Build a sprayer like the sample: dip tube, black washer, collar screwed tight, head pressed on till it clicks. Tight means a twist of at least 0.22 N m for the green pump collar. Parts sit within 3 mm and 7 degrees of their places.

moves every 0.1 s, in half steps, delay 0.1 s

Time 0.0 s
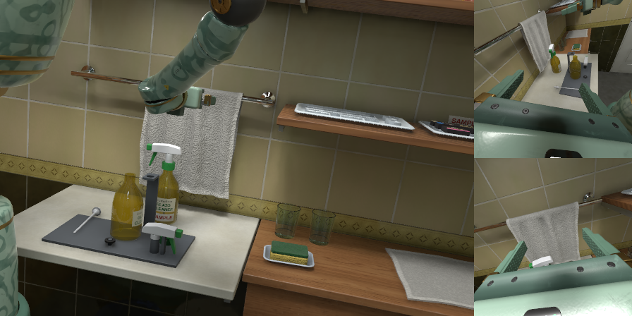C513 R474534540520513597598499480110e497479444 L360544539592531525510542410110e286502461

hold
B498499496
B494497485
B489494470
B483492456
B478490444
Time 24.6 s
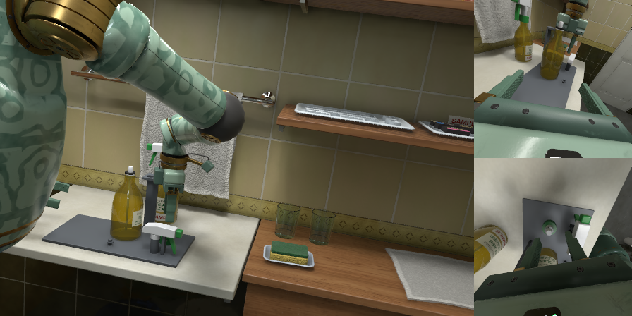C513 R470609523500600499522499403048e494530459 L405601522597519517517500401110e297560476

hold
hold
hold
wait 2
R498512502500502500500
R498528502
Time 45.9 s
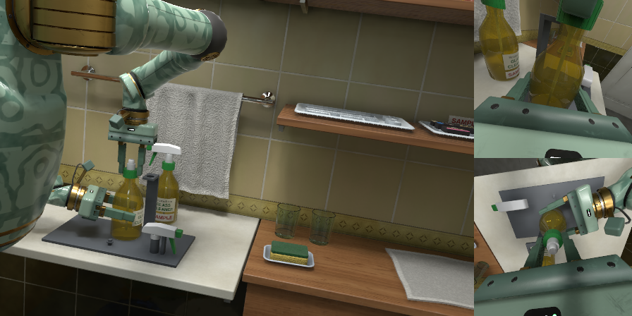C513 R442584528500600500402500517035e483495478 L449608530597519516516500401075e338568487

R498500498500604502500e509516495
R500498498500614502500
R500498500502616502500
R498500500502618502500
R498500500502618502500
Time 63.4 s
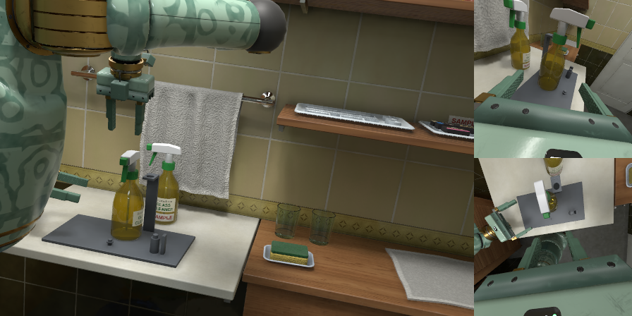C513 R443552501499597523599503489050e508488457 L416597525597519516516500401110e302561484

hold
hold
hold
R500500498
hold
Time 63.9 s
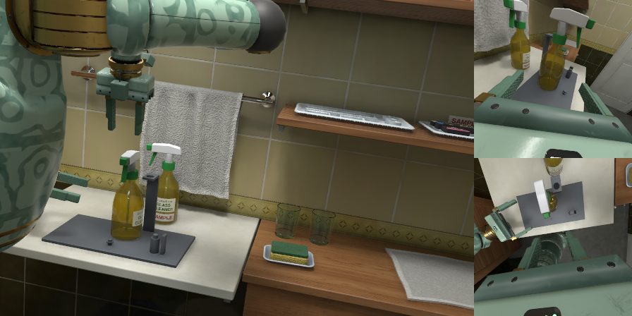C513 R443552501499597522599503489050e508489457 L416597525597519516516500401110e302561484

R500500500
R500500500
done
